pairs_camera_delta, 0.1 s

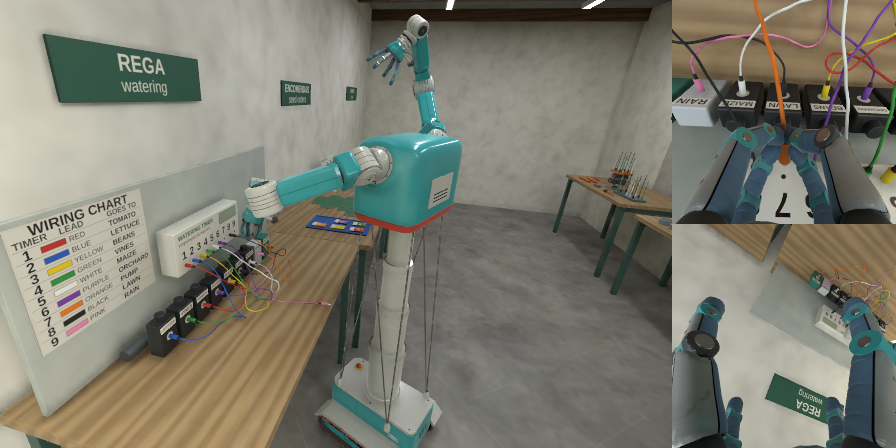R 187 -651 1417, -66 64 40, -39 17 -90, 126, tips 0 -73 123, 72 0 123, 0 72 123, -72 0 123. L -346 49 1337, -27 87 41, 52 49 -70, 7, tips 0 8 121, 7 0 121, 0 -13 123, -15 0 123. Base. Camera 777, 5 -93 -36

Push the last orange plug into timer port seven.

R: position x=-1 y=+0 z=+0 | L: position x=-40 y=+8 z=+10 rotation rx=-0.1 ry=+1.6 rz=+0.7 grip=-7 thumb thumb_x=+0 thumb_y=-14 thumb_z=-9 index index_x=-20 index_y=+0 index_z=-14 middle middle_x=+0 middle_y=+25 middle_z=-17 ring ring_x=+24 ring_y=+0 ring_z=-15
